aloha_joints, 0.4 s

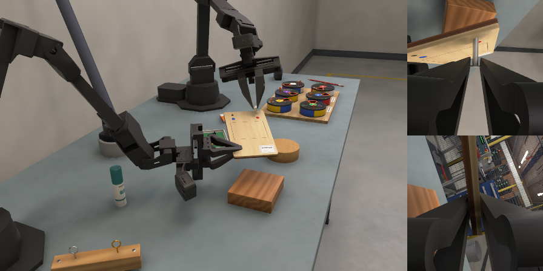R joints 59 26 124 33 -63 94, 407 -76 111, 86 51 -1, 19 -29 94, 7. L joints 48 12 93 14 34 -38, 406 47 181, 34 -58 -74, 93 29 20, 9. Camera 652 -743 477, -40 82 -42, 90 43 -3
[0.834, 0.212, 1.617, 0.247, 0.601, -0.660, 0.13, 1.038, 0.453, 2.156, 0.570, -1.099, 1.647, 0.10]

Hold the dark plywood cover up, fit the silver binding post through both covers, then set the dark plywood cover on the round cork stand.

[0.821, 0.212, 1.627, 0.269, 0.592, -0.441, 0.06, 1.038, 0.453, 2.156, 0.569, -1.099, 1.655, 0.03]
